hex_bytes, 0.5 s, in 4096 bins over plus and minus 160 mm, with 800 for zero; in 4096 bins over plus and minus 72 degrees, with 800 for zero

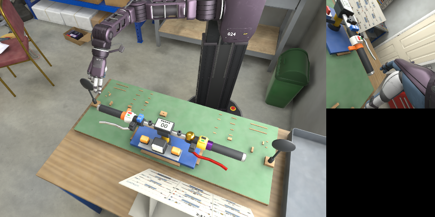R -294 644 618, -25 97 1, -10 -1 -100, 80, tips 13 -6 104, 20 86 105, 5 86 105, -8 33 55, -18 33 50. Base. Camera 1725, -4 80 59, 100 5 0

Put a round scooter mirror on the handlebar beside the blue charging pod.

40861790D8757F69A3032800800800800800800800800800800800800800800800800800800
